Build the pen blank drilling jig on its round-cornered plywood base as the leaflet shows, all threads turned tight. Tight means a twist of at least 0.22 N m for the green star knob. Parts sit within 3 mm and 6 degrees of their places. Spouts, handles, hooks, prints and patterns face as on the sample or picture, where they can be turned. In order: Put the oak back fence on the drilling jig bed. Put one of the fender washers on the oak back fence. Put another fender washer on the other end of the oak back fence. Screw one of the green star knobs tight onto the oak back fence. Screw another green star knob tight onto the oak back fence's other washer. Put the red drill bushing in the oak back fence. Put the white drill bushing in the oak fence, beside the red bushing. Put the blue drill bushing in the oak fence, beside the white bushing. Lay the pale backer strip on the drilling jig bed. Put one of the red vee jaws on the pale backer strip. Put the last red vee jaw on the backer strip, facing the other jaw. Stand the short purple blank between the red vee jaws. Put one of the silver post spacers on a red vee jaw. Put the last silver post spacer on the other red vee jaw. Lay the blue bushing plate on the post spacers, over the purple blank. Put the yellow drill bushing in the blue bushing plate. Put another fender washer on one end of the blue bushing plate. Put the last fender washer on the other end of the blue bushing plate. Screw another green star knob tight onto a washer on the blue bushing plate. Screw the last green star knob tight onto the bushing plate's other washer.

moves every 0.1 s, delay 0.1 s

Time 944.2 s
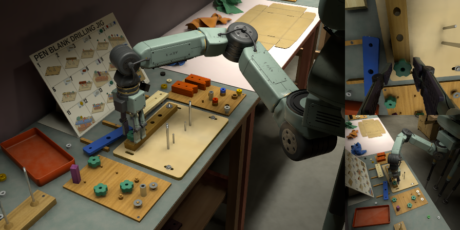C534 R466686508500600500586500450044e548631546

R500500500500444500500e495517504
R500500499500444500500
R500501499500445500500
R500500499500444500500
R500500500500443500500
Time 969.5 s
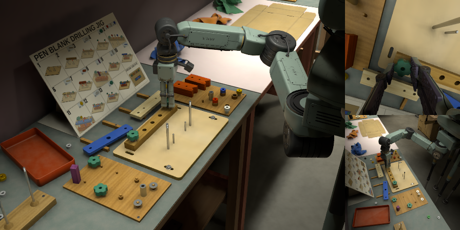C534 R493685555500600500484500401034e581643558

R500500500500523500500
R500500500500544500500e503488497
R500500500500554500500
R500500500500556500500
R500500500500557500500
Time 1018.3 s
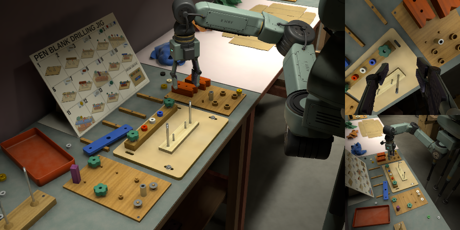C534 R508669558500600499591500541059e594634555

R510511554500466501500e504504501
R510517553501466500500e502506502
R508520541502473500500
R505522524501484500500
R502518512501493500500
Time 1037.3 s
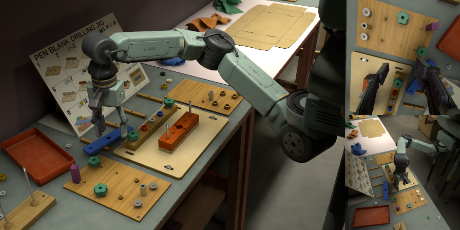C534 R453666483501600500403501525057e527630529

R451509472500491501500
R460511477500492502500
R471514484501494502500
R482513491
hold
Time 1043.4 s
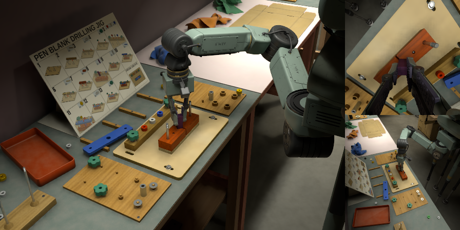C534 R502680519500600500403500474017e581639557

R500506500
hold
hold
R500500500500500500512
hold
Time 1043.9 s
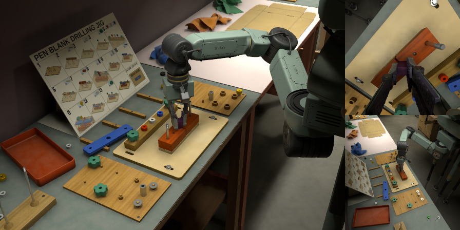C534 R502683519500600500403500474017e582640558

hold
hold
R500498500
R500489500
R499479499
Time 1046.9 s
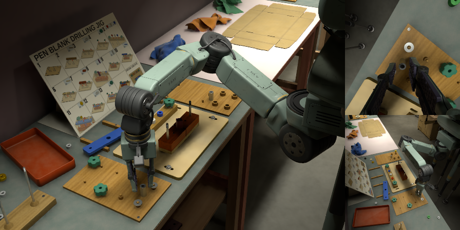C534 R478688455500600500400500491029e527632531

R500506500
hold
hold
hold
R500500500500500500471
hold
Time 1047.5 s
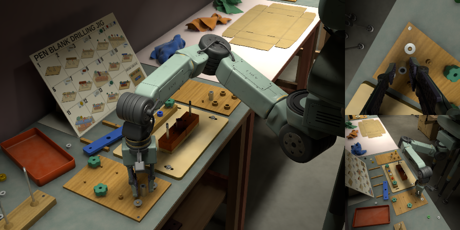C534 R478692455500600500400500491029e527634531

hold
hold
hold
hold
hold
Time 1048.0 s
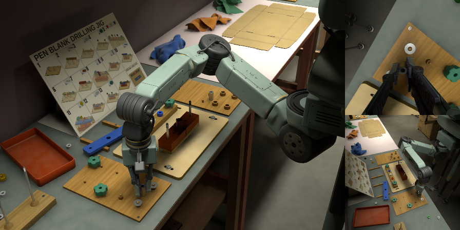C534 R478692455500600500400500491015e527634531

hold
R500495500
R500485501
R503477509
R507472521
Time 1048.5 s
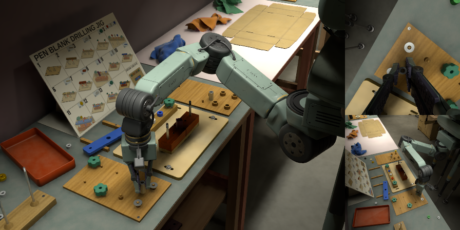C534 R478687456500600500400500491014e527632531

R511472532
R513474539
R515477541
R515478543
R515478545
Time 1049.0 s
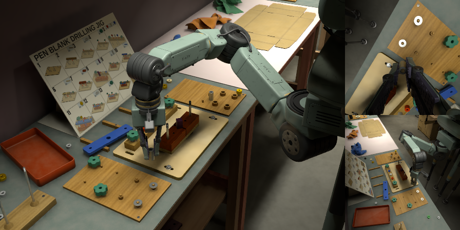C534 R484673475499600499400499491014e541629541

R514479544
R514481543
R514483542
R512490536
R508501524
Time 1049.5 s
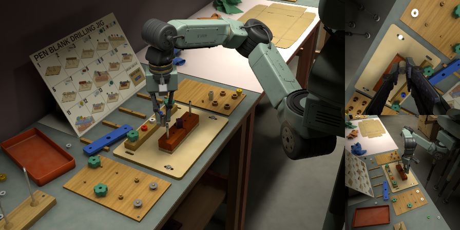C534 R492663498499600499400499491014e559630550

R504506514
R502504506
hold
hold
hold
R500504500
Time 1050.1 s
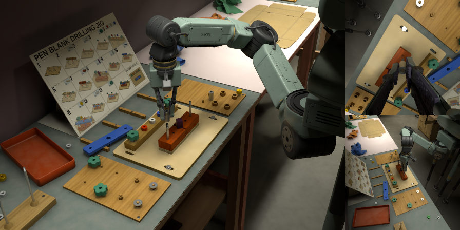C534 R494664504500600500400500491014e564632552

R500508500
R500509500
R500507500
R500507500
R500508500
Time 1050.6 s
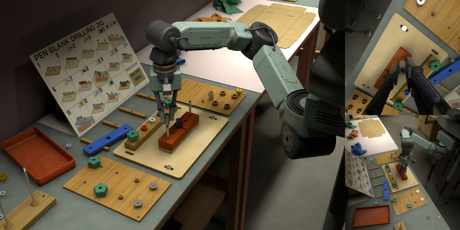C534 R494667504500600500400500491014e564634553

R500508500
R500507500
R500504500
hold
hold
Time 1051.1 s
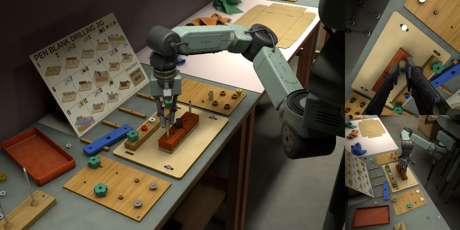C534 R493671504500600500400500491014e564635553

R500507500
R500514500
R500519500
R500519500
R500515500
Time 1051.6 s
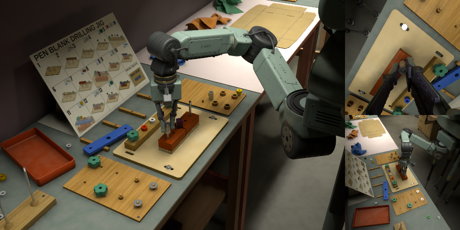C534 R493676504500600500400500491014e565638554

R500510500
hold
hold
hold
R500500499500500500511
hold
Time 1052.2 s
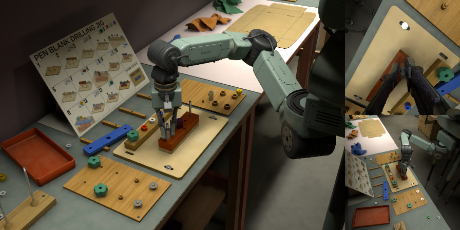C534 R493681504500600500400500491014e565640555

hold
hold
hold
hold
R500494501
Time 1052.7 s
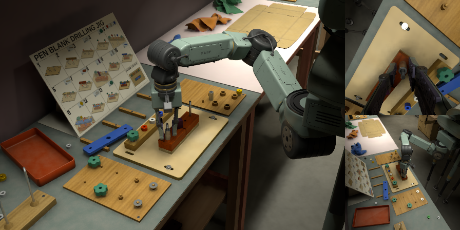C534 R494681503500600500400500491025e565640555

R500484501
R502473504
R505463509
R510463520e520477496
R517473532e534479498
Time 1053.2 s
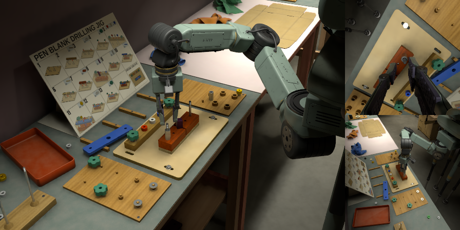C534 R495668506500600500400500491025e566635554

R522486542e539494503
R524498545e542499503
R524506545e542499501
R524507545e537506502
R524508546e536504499
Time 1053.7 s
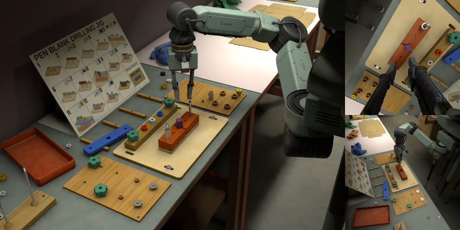C534 R507664529500600500400500491025e587631554

R524509546e536499495
R524508544e531503496
R524507545e526508498
R524508546e526500494
R524509545e524498493
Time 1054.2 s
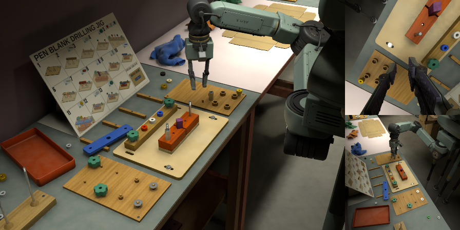C534 R520668554500600499400500491025e605634554

R522512542e519505496
R521518540
R516521531
R509521518
R504516507
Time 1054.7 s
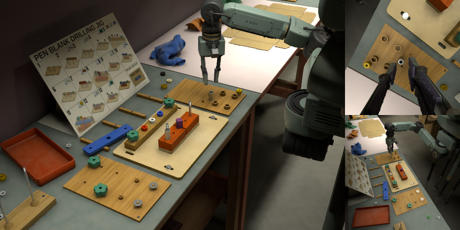C534 R530677575500600499400500491025e614638552

R501507502
hold
hold
R500500500
R500502500500500500504
R500509500
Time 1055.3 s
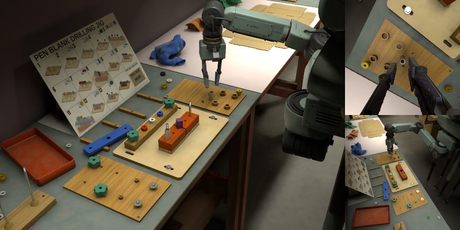C534 R531680576500600500400500491025e615640553

R500516500
R500521500
R500521499
R500518499
R500512500
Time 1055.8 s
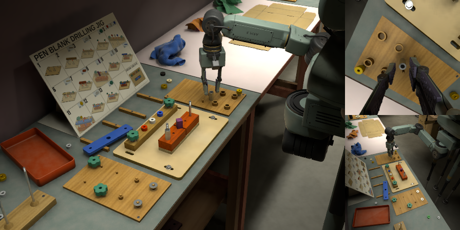C534 R531688575500600500400500491029e617644553

R500506500
hold
hold
R500500500500500500471
hold
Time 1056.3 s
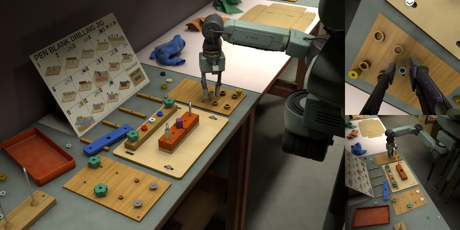C534 R531691576500600500400500491029e617646554

hold
hold
hold
hold
hold
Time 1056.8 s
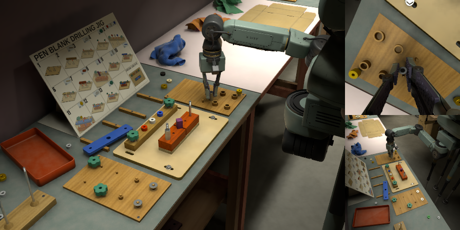C534 R531691576500600500400500491015e617646554

hold
R500499500
R500491500
R499482497
R494474488
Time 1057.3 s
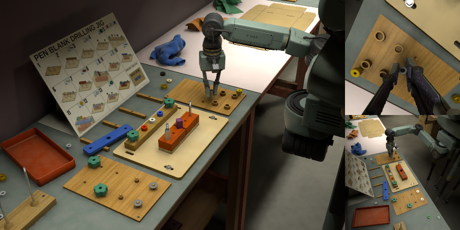C534 R531689575500600500400500491015e617645553

R489470478
R485470469
R482473465
R481474463
R481475461
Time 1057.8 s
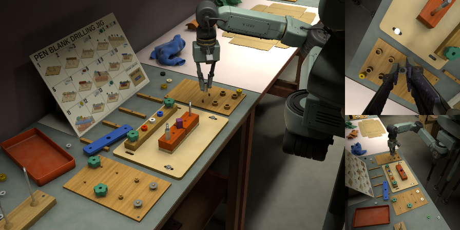C534 R524674561500600500400500491014e612636553

R481476461
R481478462
R481481462e480481496
R483486464e482482495
R487498473
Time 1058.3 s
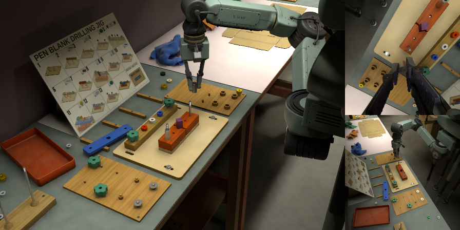C534 R514662540500600500400500491014e601626551

R493508485
R497508495
hold
hold
R500505500
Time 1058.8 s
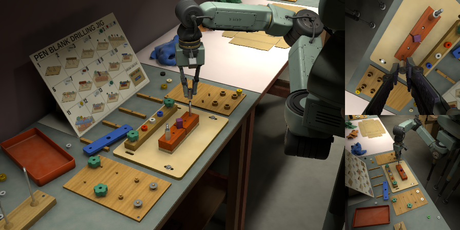C534 R511664534500600500400500491014e597624551

R500509500
R500509500
R500507500
R500507500
R500508500
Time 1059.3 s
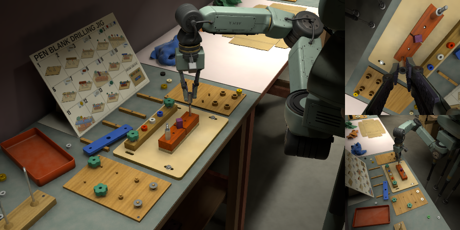C534 R511668534500600500400500491014e597625551

R500508500
R500507500
R500505500
R500502500
hold
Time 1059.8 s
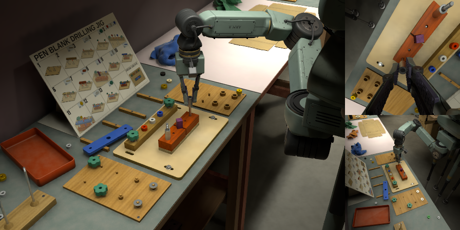C534 R511671534500600500400500491014e598627552

hold
R500507500
R500514500
R500518500
R500518500
R500515500
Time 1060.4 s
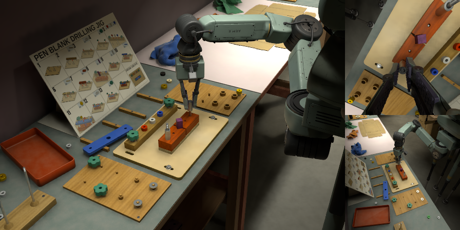C534 R511676534500600500400500491014e598629553

R500510500
R500505500
hold
hold
R500500500500500500535
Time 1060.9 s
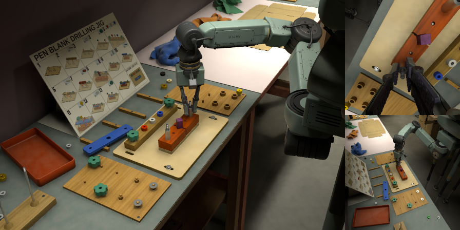C534 R511681534500600500400500491014e598631554

hold
hold
hold
hold
hold
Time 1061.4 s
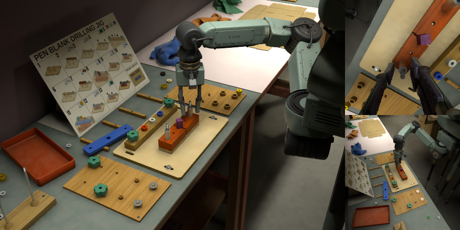C534 R511681534500600500400500491038e598631554

hold
hold
R500494500
R500482500
R494470499500502500500
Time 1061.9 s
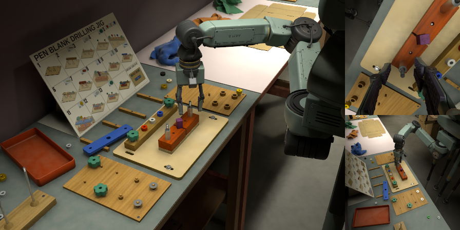C534 R511679534500600500400500491050e598631554

R484460496500506500500
R470467492500511500500e467482495
R457484488500516500500e453492498
R449501486500519500500e447499498
R447512486501520500500e446509499
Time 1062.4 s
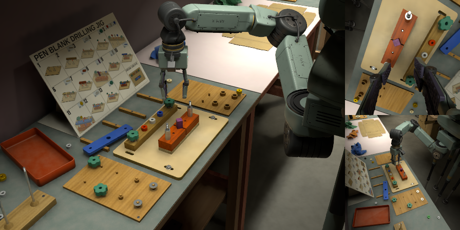C534 R496664530500600499401500510050e584623551

R446516485501520500500e446510496
R447518485500520501500
R447518486500520501500
R447518486501520501500
R447519485501520501500
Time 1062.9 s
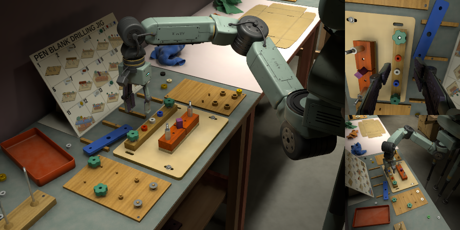C534 R468673522501600500411501546050e556626547

R449520486501519501500
R457521489500516501500
R470521492500511501500
R483516496501506501500
hold
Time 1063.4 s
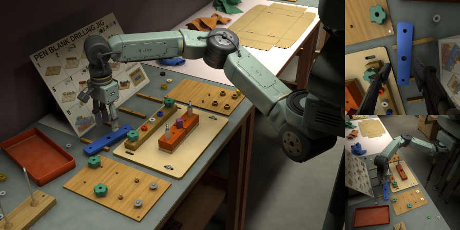C534 R446683515501600500427501569050e534631536

R499502500500501501500
hold
hold
R500508501
R500516501
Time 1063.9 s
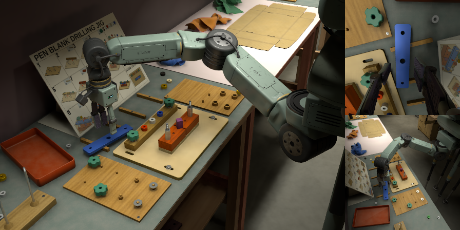C534 R446684515500600500428500570050e533632536

R500521500
R500520499
R500516500
R500510500
R500505500
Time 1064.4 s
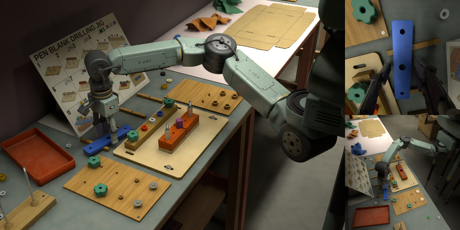C534 R445693515500600500428500570050e533636538

hold
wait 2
R500500500500500500460
R500500500500500500460
R500500500500500500460
R500500500500500500460
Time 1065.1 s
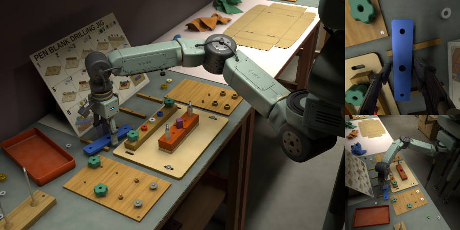C534 R446694515500600500428500570046e533637538

R500500500500500500461
hold
hold
hold
R500494500
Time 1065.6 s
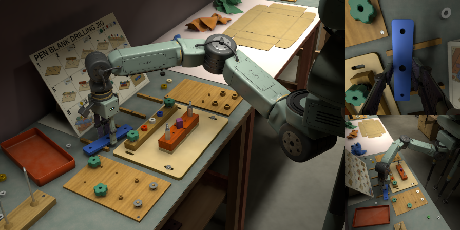C534 R446694515500600500428500570037e533637538

R500483500
R506470500
R517460500500498500500
R530460501500496500500
R543467502500494500500e536487517
